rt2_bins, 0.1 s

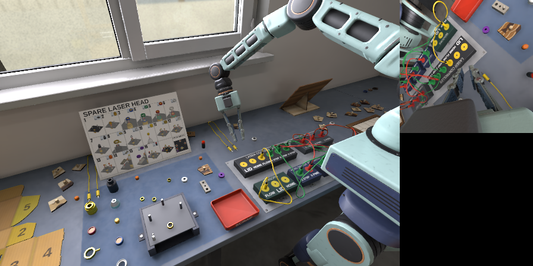R 443 183 95, -55 -3 -84, 43 85 -32, 19. Base. Camera -118 592 587, 76 -32 -57, -41 -91 -4

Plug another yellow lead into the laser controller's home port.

0 137 125 121 144 127 152 220 128 128 128
